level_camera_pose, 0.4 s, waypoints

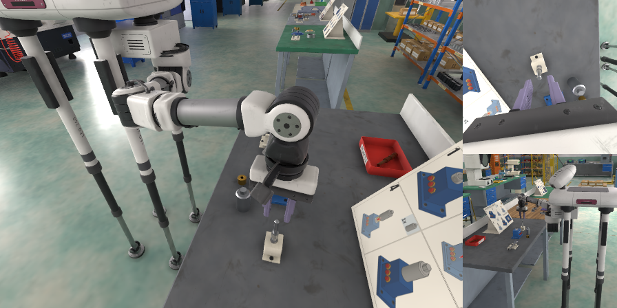R 84 383 297, 0 100 0, -93 0 36, 31. Base. Camera 520, -2 61 79, 100 3 0
R521596324500600500407500536031 B500500500

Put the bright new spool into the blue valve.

R522609325500600500407500536031
